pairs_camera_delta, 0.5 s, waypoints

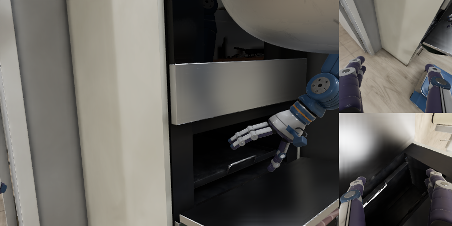R 226 112 751, -62 69 37, -78 -50 -36, 126, tips 0 -75 146, 12 74 147, -12 74 147. L -312 103 402, 23 44 87, 97 -2 -25, 126, tips 0 75 145, 12 -74 147, -12 -74 147. Camera 362, -4 -98 -18

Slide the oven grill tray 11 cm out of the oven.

R: position x=+11 y=+7 z=+1 rotation rx=+2.1 ry=+4.2 rz=+2.6 thumb thumb_x=+0 thumb_y=+0 thumb_z=+0 index index_x=+0 index_y=+0 index_z=+0 middle middle_x=+0 middle_y=+0 middle_z=+0 | L: position x=+0 y=+0 z=+0
